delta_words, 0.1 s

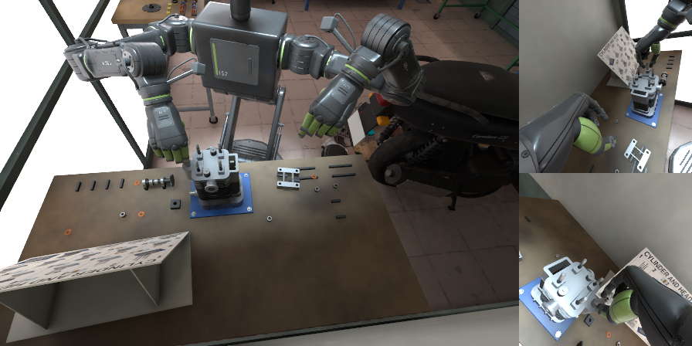R -171 482 366, -1 100 -1, 37 0 -93, 5, tips 15 32 125, 16 59 126, 6 45 70, -10 42 62, -21 40 56. L 126 408 401, -22 97 13, 55 1 83, 17, tips 15 -24 125, 15 -69 125, 6 -43 75, -10 -40 66, -21 -39 60. Base. Camera 1498, 3 83 55, 100 -3 0

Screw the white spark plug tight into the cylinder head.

R near 1 tipaway 0 close 1t492502500i508499500m500500499l500500499 L near 1 tipaway 0 open 1t500499499i500500500m500500500r500500500l500500500 B500500500
